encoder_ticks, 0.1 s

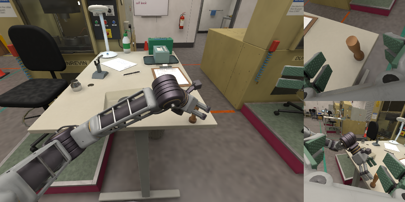R joints 24 31 26 131 -64 87 -9, 392 -224 1386, 22 97 -7, 96 -22 -14, 112. L joints 56 22 -53 119 -144 84 37, 563 -76 1175, 62 -45 -64, -59 -81 -1, 112. Torso joints 417. Camera 112 14 1517, 79 14 -59, 18 -98 0
2319,2401,2344,3542,1324,3034,1941,112,2688,2294,1440,3400,413,3001,2464,112,417

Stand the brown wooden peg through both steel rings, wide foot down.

2319,2401,2344,3541,1324,3034,1941,112,2687,2291,1435,3391,409,2994,2462,72,417
